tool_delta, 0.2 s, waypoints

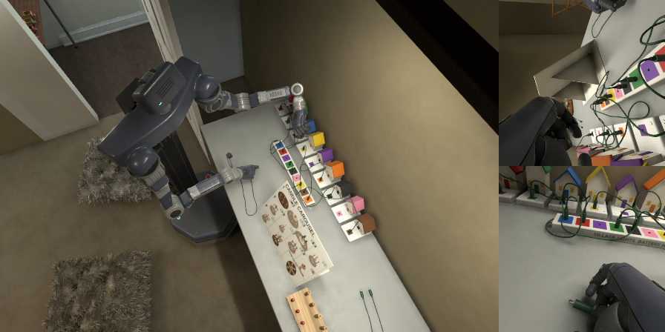R -63 1598 778, -8 89 45, 99 0 16, 30, tips 16 16 107, 16 79 108, 6 44 74, -10 40 66, -21 39 59. L 255 1416 882, 61 64 -46, 60 1 80, 11, tips 17 -29 106, 17 -66 108, 7 -44 74, -10 -40 66, -22 -39 59. Base. Camera 1607, -3 89 45, 100 3 0

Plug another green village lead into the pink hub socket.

R500500500t500500500i500499500r500500500l499500499 L500500500500500500499t500500500i500499500m500500500r500500500l500500500 B500500500
